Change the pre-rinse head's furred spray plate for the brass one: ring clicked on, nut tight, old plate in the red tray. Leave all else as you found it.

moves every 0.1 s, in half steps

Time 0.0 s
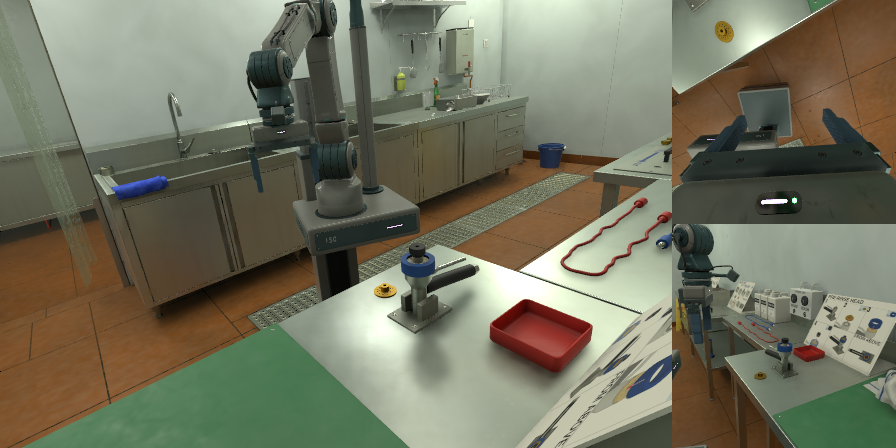C521 R471553448500600500403500474110e492464527

hold
B505500500
B518500500
B534500500
B543500500
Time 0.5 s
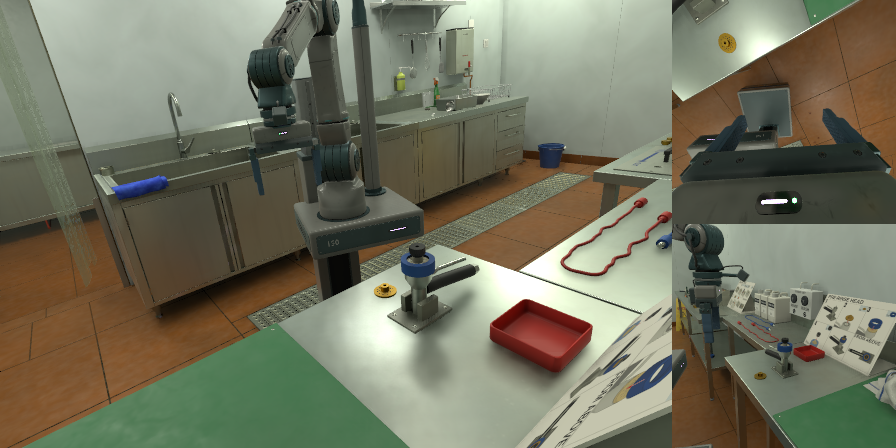C521 R473553439500600500403500474110e494464521

B541500500
B529500500
hold
hold
hold
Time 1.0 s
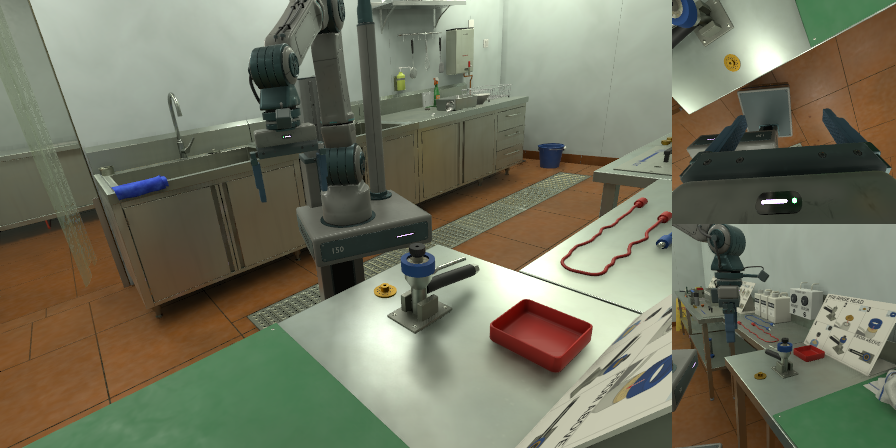C521 R476553430500600500403500474110e497464509

hold
hold
hold
hold
hold
R519498488500524500500
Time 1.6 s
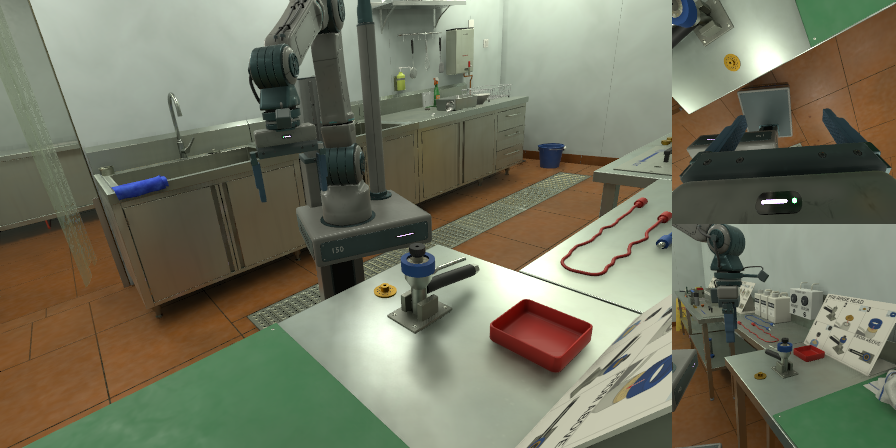C521 R476553430500600500403500474110e497464509

R537498475500552500500
R557496465500582500500
R565492459500602500460
R567490458500612500460
R565490459500614500460
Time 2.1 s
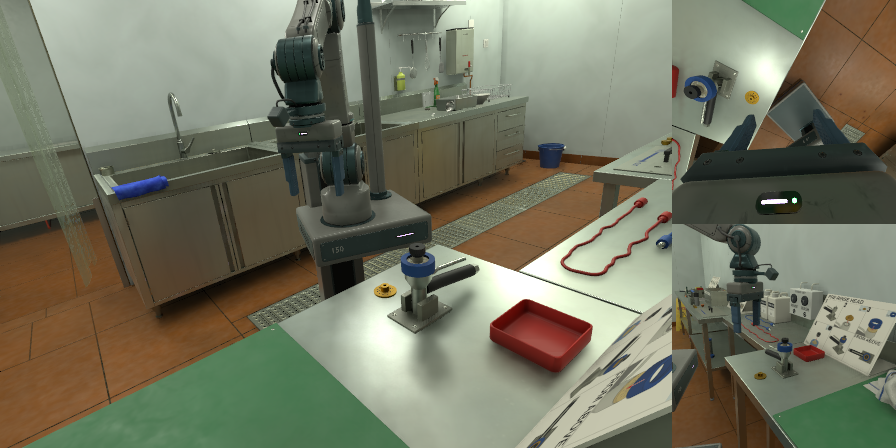C521 R489552422500600500410500544070e497465504

R562492462500616500475
R560492463500616500500
R558492464498616501500
R558492462498616501500
R558492464497616499500
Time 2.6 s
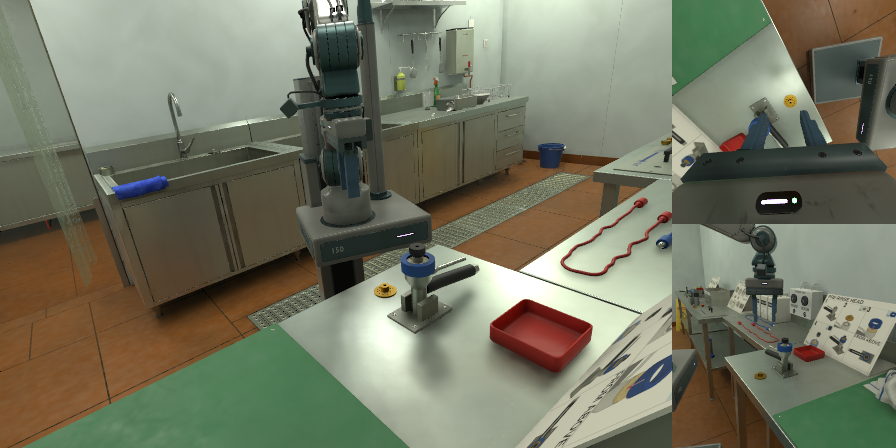C521 R504549412499600500491500600045e499466495

R558496462499616498500
R559498461499616498500
R560502463500610500500
R550504470498588501500
R538508477498564501500
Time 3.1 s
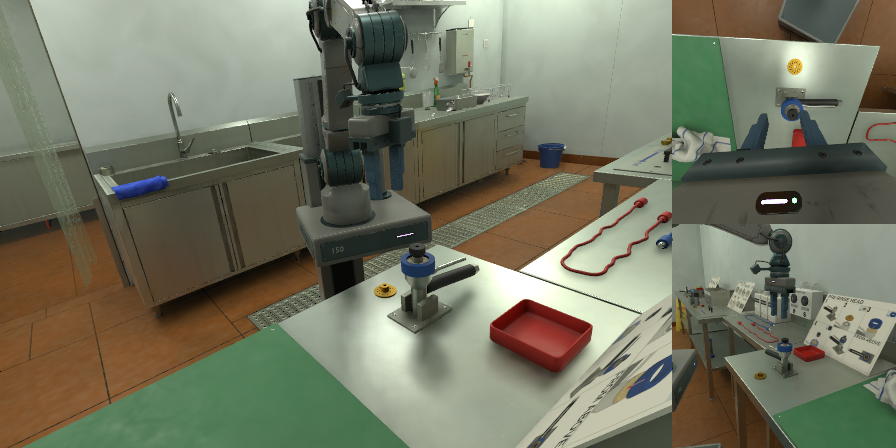C521 R519549403500600500576500565045e504469486

R529510481498552501500
R529510481500548500500
R526512484500544500500e532510484
R519514489500536500500e556510493
R517514493500526500500e570510500
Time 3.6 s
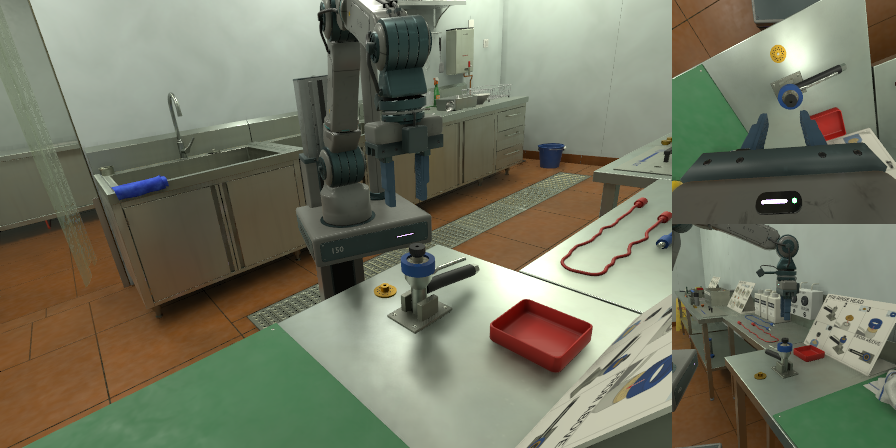C521 R526552399500600501596500529045e511471481

R514512492498522501500e572512501
R509510492498522501500e568514501
R507506495498514501500e545512502
Re518506501
hold
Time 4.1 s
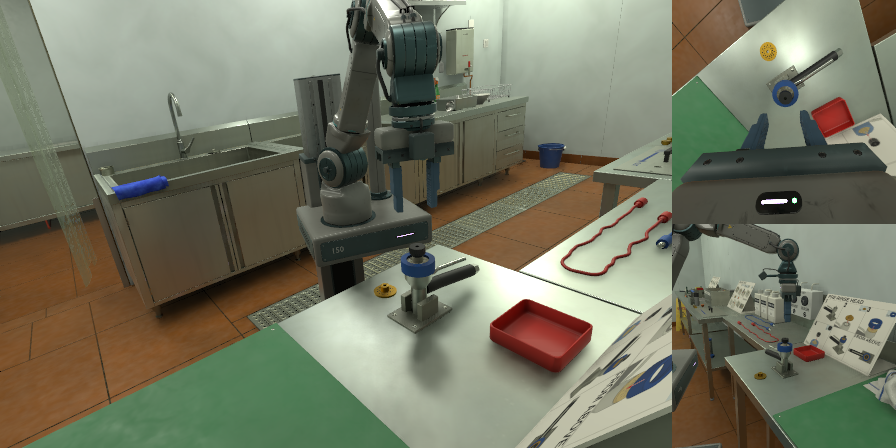C521 R528554397500600500599500515045e524474482

hold
R502518504
R502536506
R503554507
R503564507
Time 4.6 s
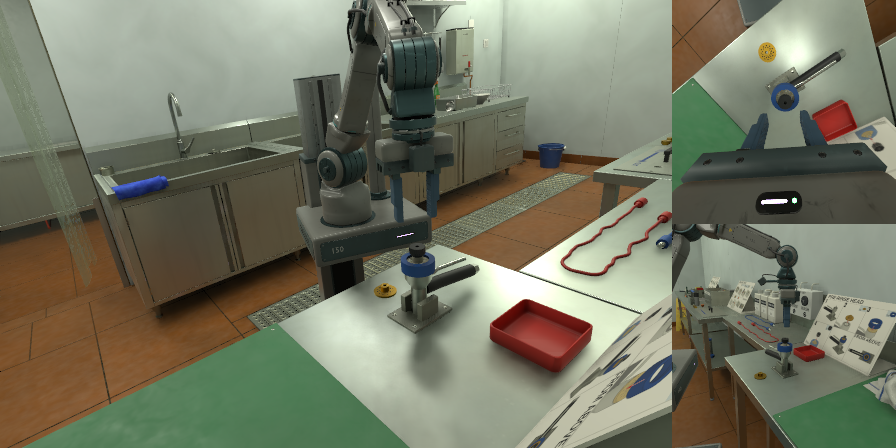C521 R529561398500600500599500515045e525475481

R502568506
R501564502
R500550500
R498536501
R500518500
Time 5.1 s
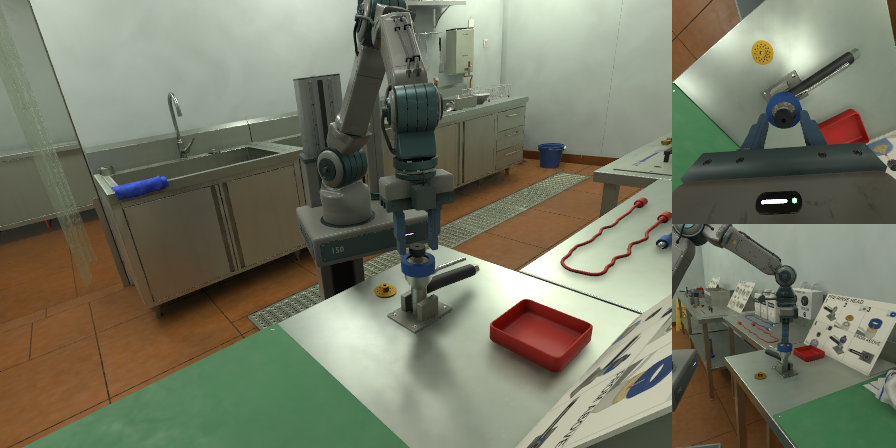C521 R529575399500600500599500516045e528478477

R500506500
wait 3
R500500500500500500460
R500500500500500500460
R500500500500500500460
hold
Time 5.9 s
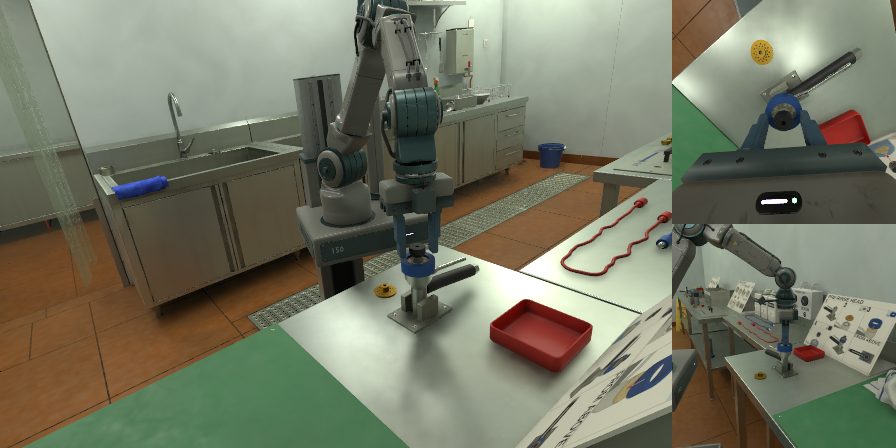C521 R529576399500600500599500516045e528478477

hold
R500500500500500500460
R500500500500500500490
R500500500500500500490
R500500500500494500490
R500500500502456499500
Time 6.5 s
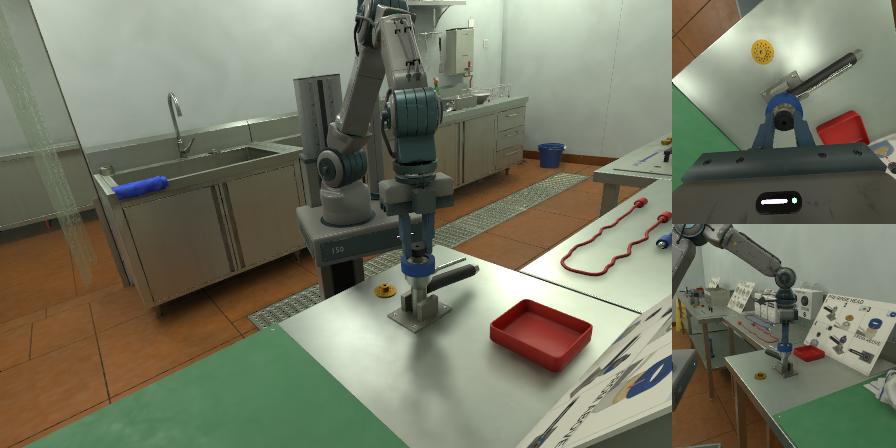C521 R529576399500600500598500519026e528478477

R500500500502414499500
R500500500502390499500
R500500500502386499500
R500500500502388499500
R500500500503388501500
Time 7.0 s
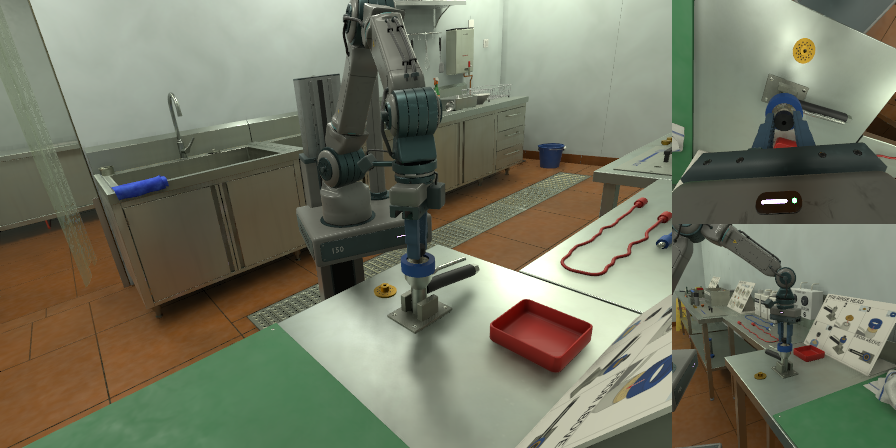C521 R529576399500600499541501591026e522476476

R500502500503386501500
R500502500503386501500
R500502500502386499500
R501502502502386499500
R501502502503386501500
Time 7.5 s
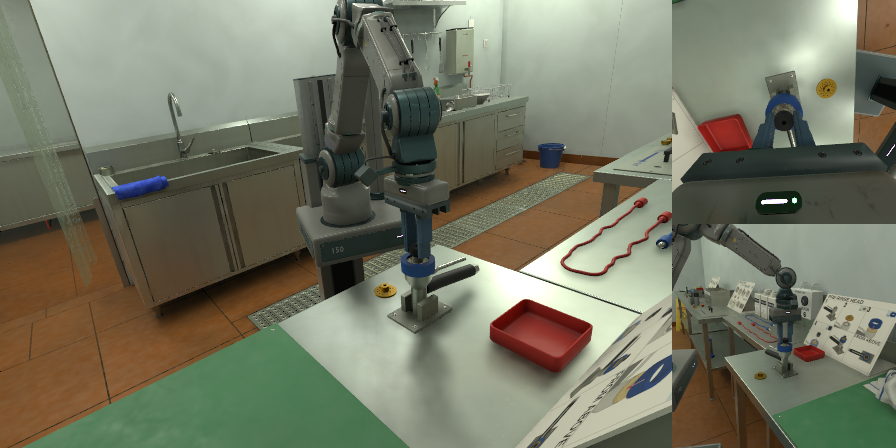C521 R529575399500600499444501583026e516475475

R501502502503388501500
R501502502503388501500
R499502503503386501500
R498502501503386501500
R498502501503386503500
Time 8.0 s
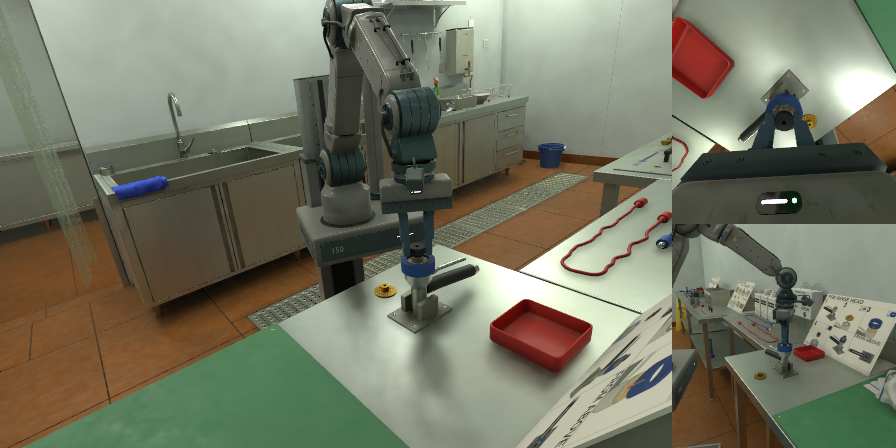C521 R529575399501600499400501497026e511475474

R498502501502388504500
R498502501501388502500
R498502501501386502500
R498502501501386502500
R498502501501386502500
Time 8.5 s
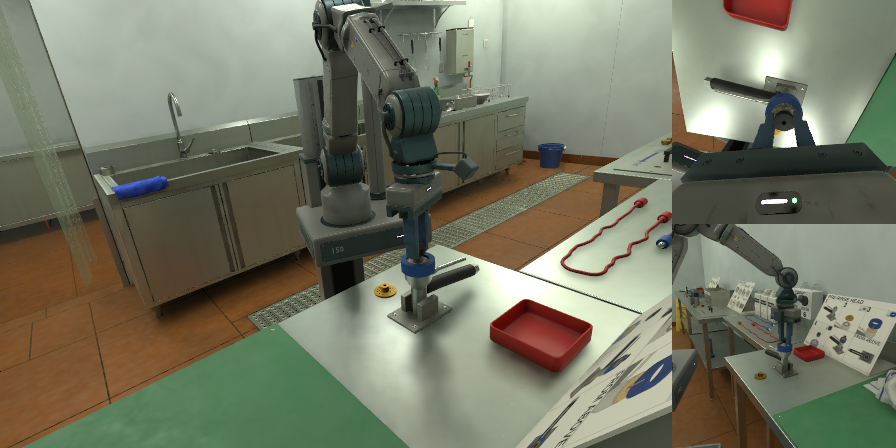C521 R529575399501600500449500414026e506475472

R498502501501388502500
R498502501501386502500
R498502501501386502500
R498502501500386500500
R498502501500388500500
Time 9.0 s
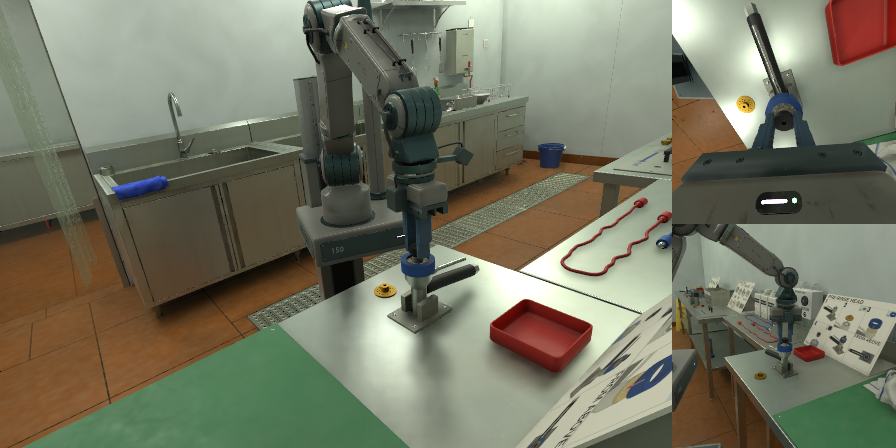C521 R529575399500600500545500411026e501476471

R498502501500388500500
R498502501500386500500
R498502501500386500500
R498504501500388500500
R498504501500388500500
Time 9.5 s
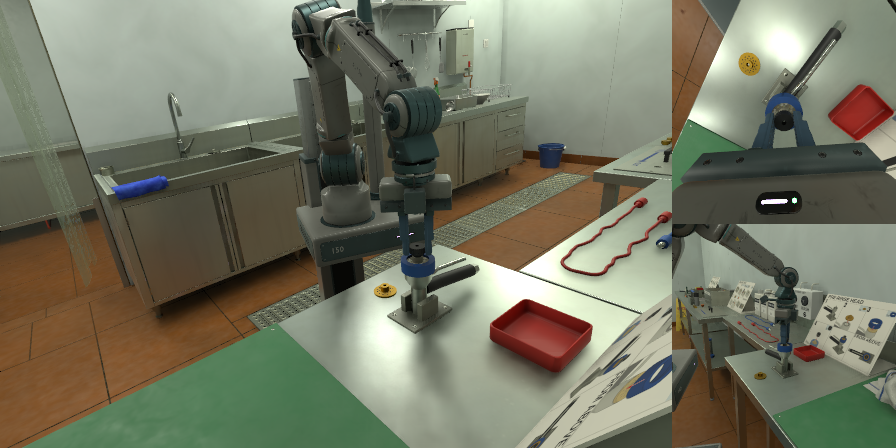C521 R529575399500600500600500490026e495477469

R500504500500394500500
R500504500500430500500
hold
hold
hold
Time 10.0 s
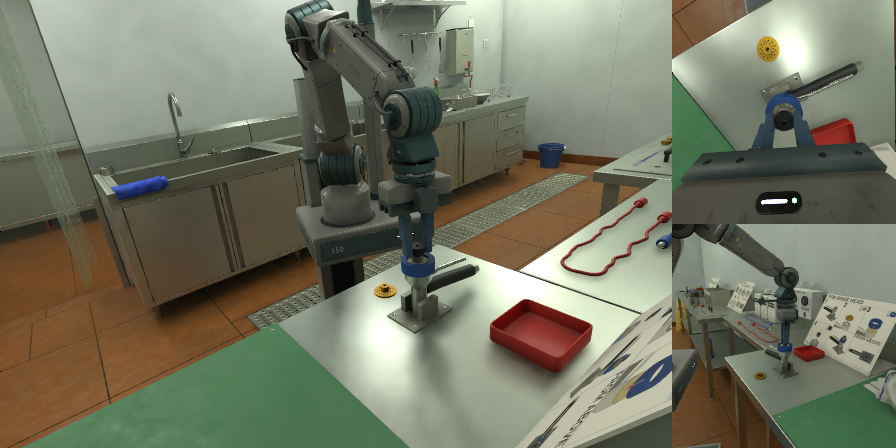C521 R529575399500600500595500531026e492477468

R498504501500500500513
hold
R500502500500502500500
hold
R500500500500526500500
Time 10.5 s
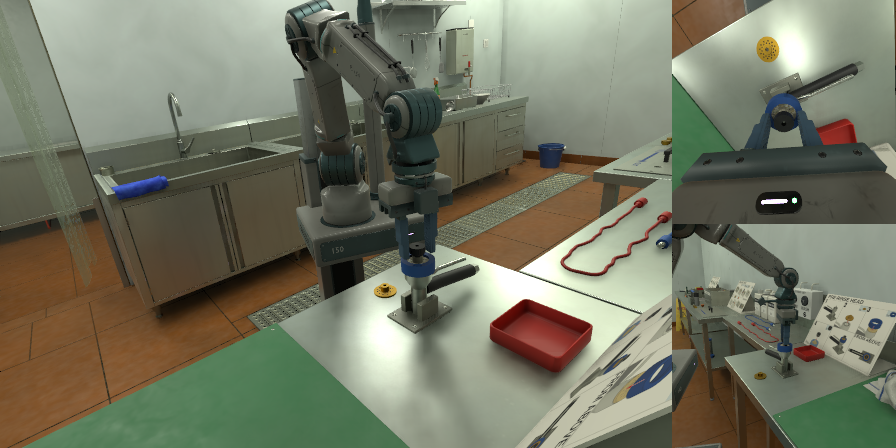C521 R529576399500600500596500530039e492478468

R499500498500568500500
R500498500500600500500
R500498500500610500500
R500498500500612500500
R500500500500614500500
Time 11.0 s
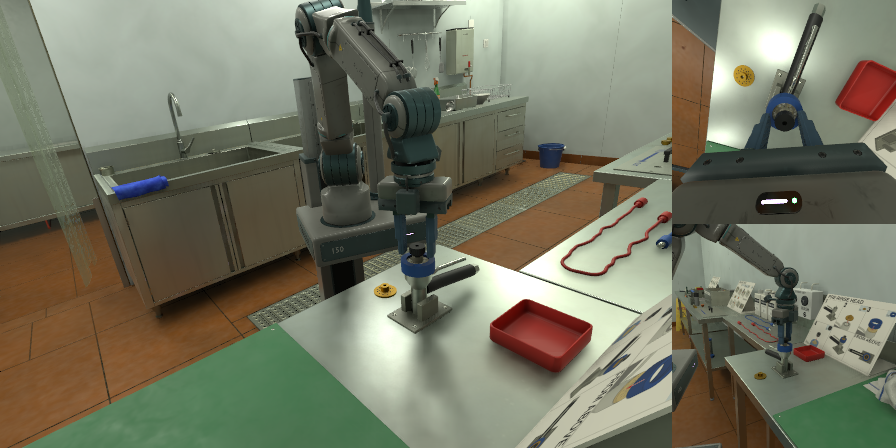C521 R529575399500600500583500445039e497476469

R500500500500614500500
R500500500501612502500
R500500500501612502500
R500500500498614501500
R500500500498614501500
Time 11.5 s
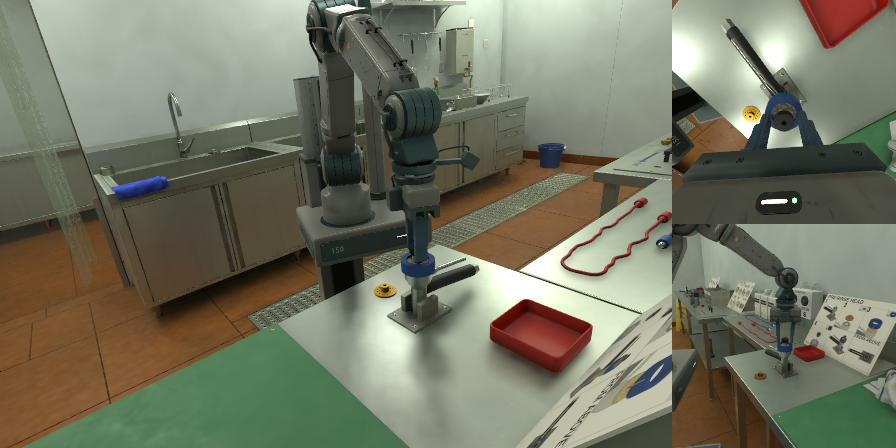C521 R529575399500600499497499400039e503475471

R500500500500614500500
R500500500500614500500
R500500500500612500500
R501498502500612500500
R500500500500614500500
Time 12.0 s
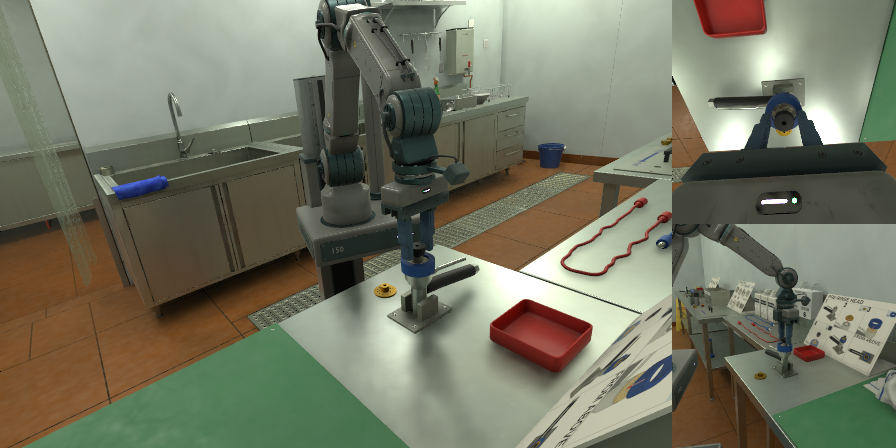C521 R529575399500600500414500449039e508475472

R500500500500614500500
R500500500500614500500
R500500500500612500500
R498500501498612501500
R500500500498614501500
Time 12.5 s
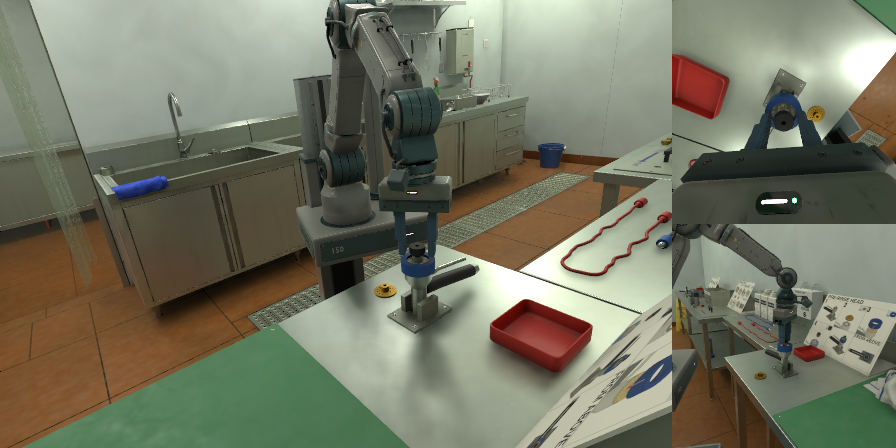C521 R529576399500600500411500545039e513475474

R500498500500614500500
R500498500500614500500
R498500501500612500500
R500500500498612501500
R500500500498614501500
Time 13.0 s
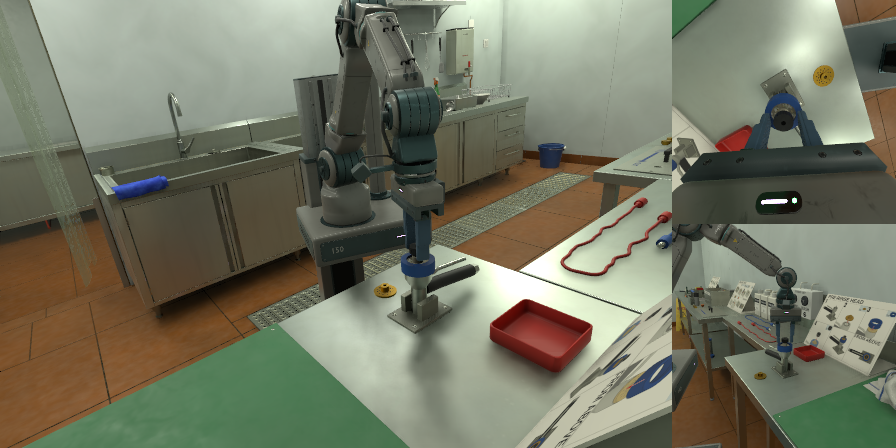C521 R529575399500600500490500600039e518476475

R500500500498614501500
R500500500499612498500
R500500500497612499500
R500498500498614501500
R500500500500614500500
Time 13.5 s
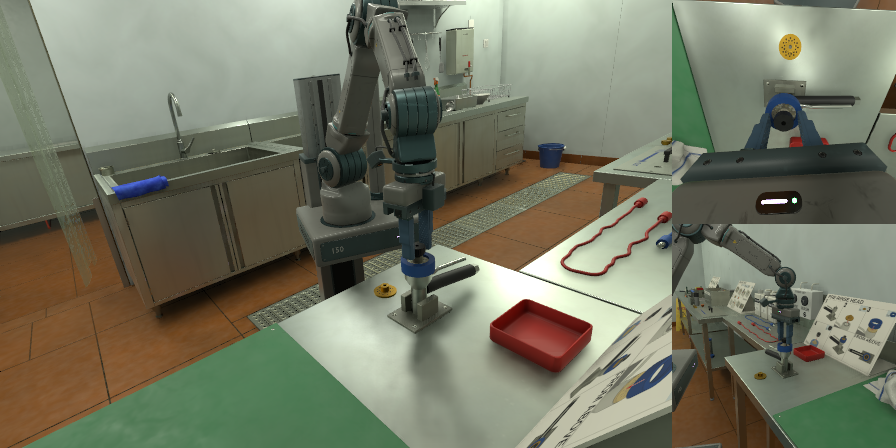C521 R529575399500600500579500561039e524476476

R500500500500612500500
R500500500500588500500
R500498500498546501500
hold
hold
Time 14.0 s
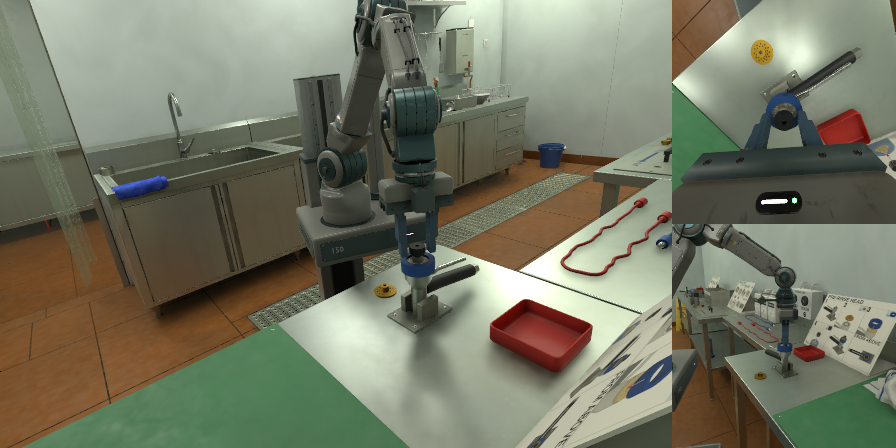C521 R529575399500600500599500515039e528478477

hold
R500500500500500500461
hold
hold
hold
R500500500500476500500
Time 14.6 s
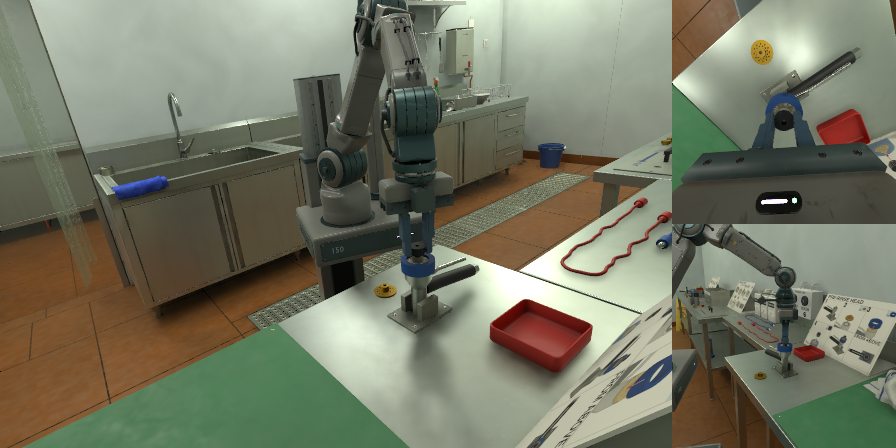C521 R529575399500600500599500515026e528478477

R500500500502434499500
R500500500503400501500
R500500500503388501500
R500500500502386499500
R500502500502386499500
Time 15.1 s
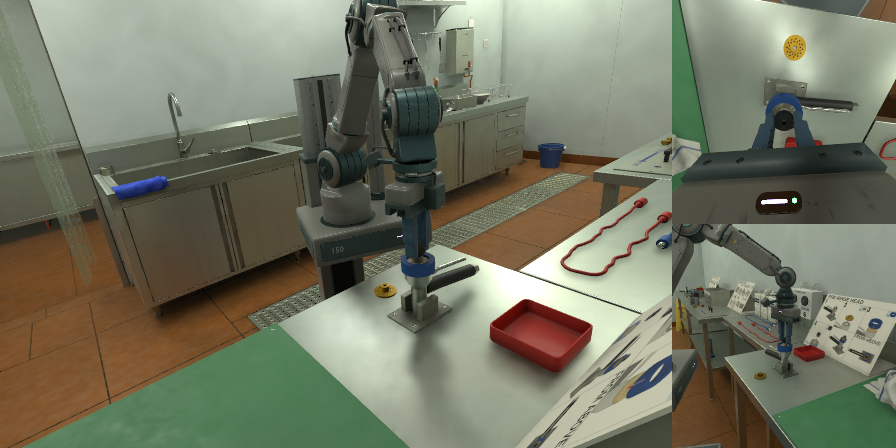C521 R529575399500600500558500582026e523476476

R500502500502386499500
R500502500502388499500
R501502502503388501500
R501502502503386501500
R501502502503386501500
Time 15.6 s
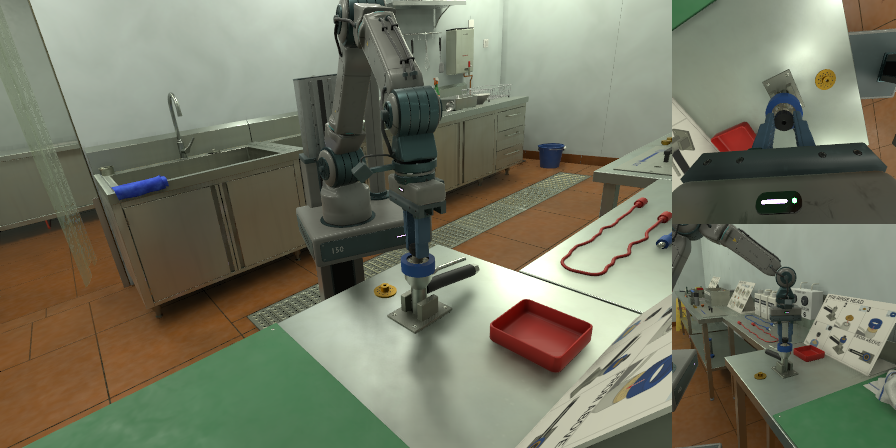C521 R529575399500600499462501592026e517475475

R501502502503386501500
R501502502503386501500
R501502502503388501500
R501502502503388501500
R501502502503386501500
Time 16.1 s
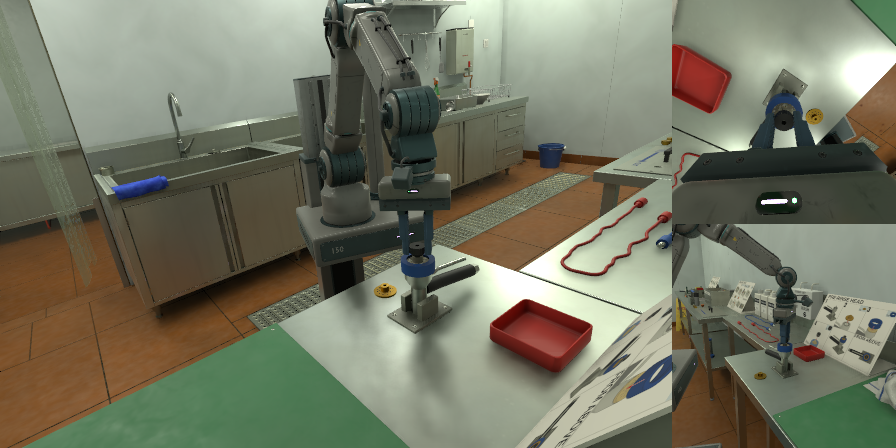C521 R529575399501600499402501518026e511475474

R501502502501386502500
R501502502501386502500
R501502502501386502500
R500502500501386502500
R500502500501388502500
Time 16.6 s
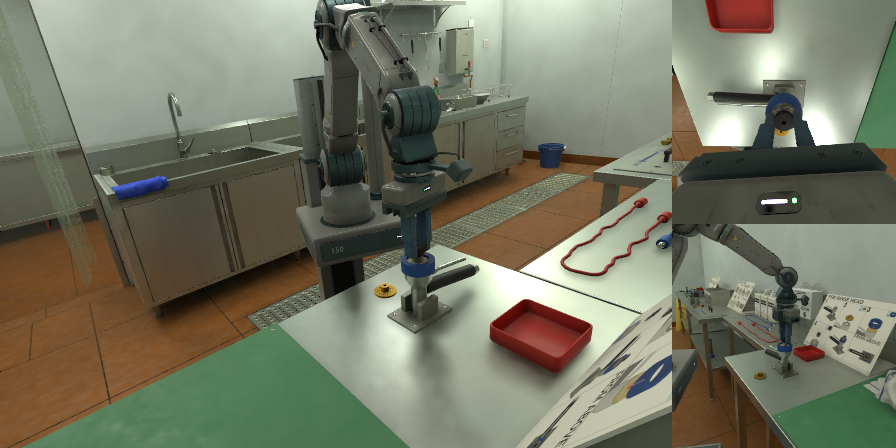C521 R529575399501600500433501426026e506475472

R500502500501388502500
R500502500501386502500
R500500500501386502500
R500500500500386500500
R500500500500386500500
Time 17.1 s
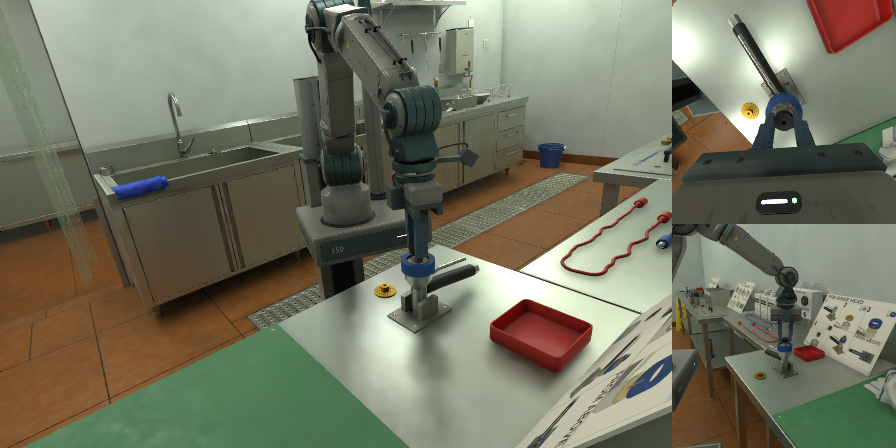C521 R529575399500600500526500404026e502475471

R500500500500386500500
R500498500500388500500
R500498500500388500500
R500498500500386500500
R502496499500386500500
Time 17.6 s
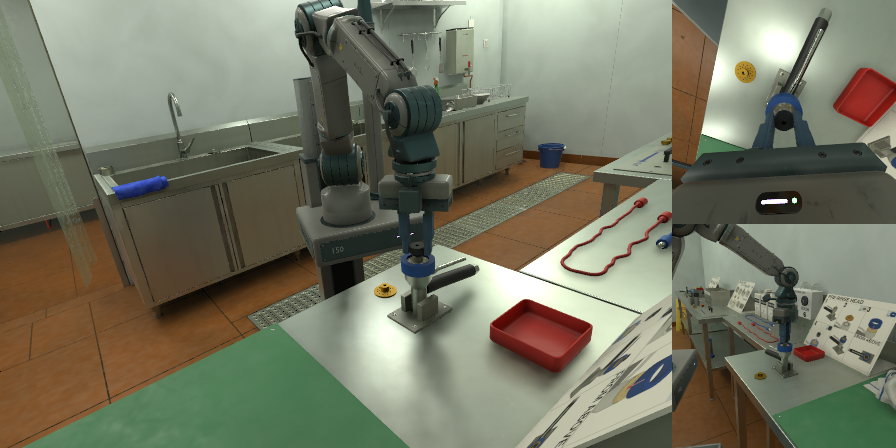C521 R529575399500600500596500471026e496476469

R502496499500386500500
R502496499500410500500
R502496499500454500500
hold
hold
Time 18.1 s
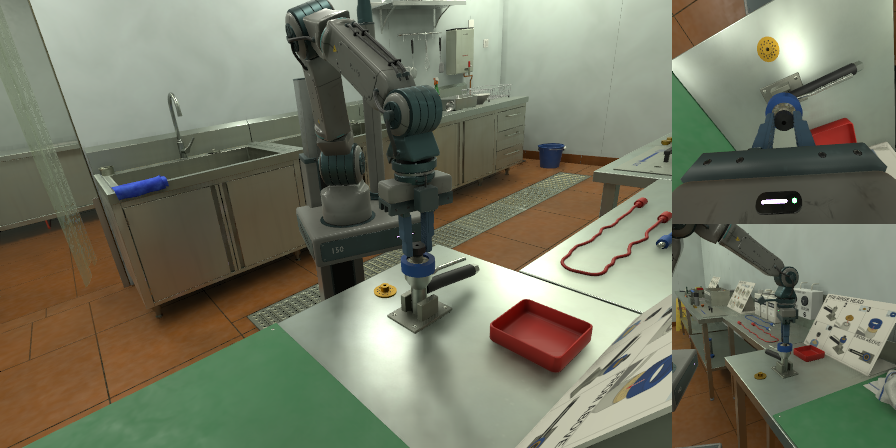C521 R529575399500600500595500531026e492477468

R502496499500500500513
hold
hold
hold
R498500501500508500500
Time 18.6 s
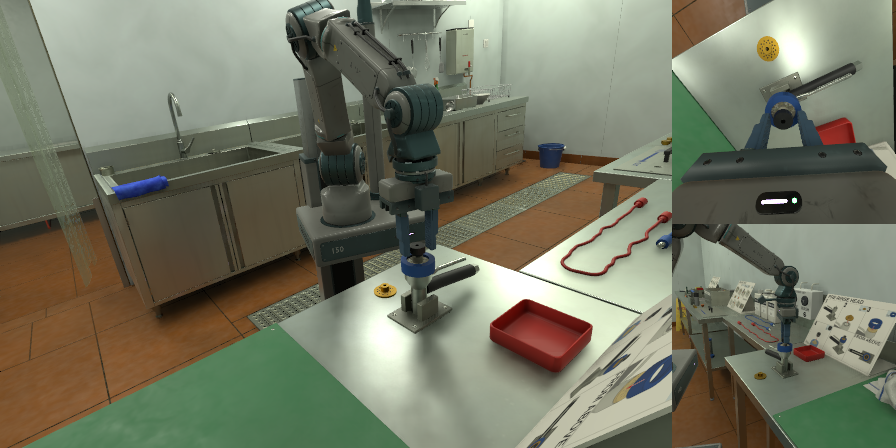C521 R529574399500600500595500531039e492477468

R498500501500546500500
R500500500500586500500
R503500501500608500500
R500500500500614500500
R498500501500614500500
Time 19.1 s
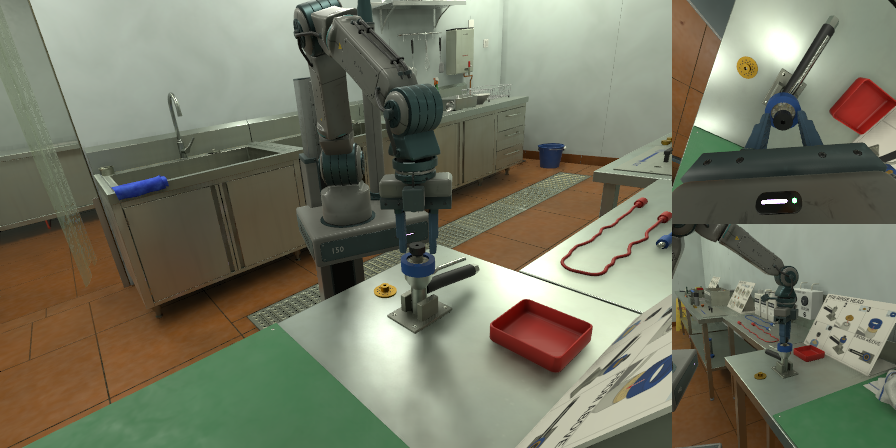C521 R529574399500600500593500462039e496476470

R500500500500614500500
R500500500500612500500
R500500500500612500500
R500500500500614500500
R500502500501614502500
